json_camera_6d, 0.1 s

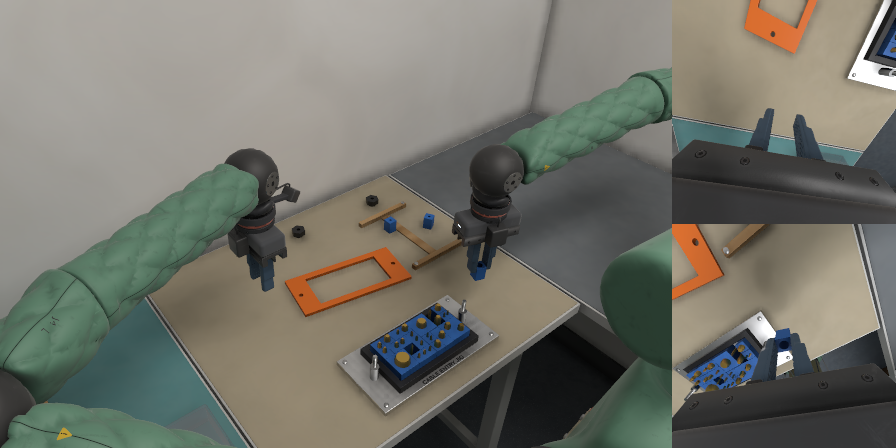R 271 74 1113, 2 79 62, 95 -21 24, 20. L -130 93 1027, 1 79 61, 60 48 -64, 29. Camera 1653, -1 -79 -61
{"right": {"position": [0.271, 0.074, 1.113], "rotation": [-0.313, -0.583, 0.750, 0.950, -0.205, 0.237], "gripper": 0.020}, "left": {"position": [-0.130, 0.093, 1.027], "rotation": [0.803, -0.369, 0.468, 0.596, 0.485, -0.640], "gripper": 0.029}}

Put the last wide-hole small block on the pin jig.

{"right": {"position": [0.229, 0.095, 1.077], "rotation": [-0.488, -0.533, 0.691, 0.873, -0.305, 0.381], "gripper": 0.000}, "left": {"position": [-0.130, 0.094, 1.027], "rotation": [0.802, -0.370, 0.468, 0.597, 0.485, -0.639], "gripper": 0.029}}
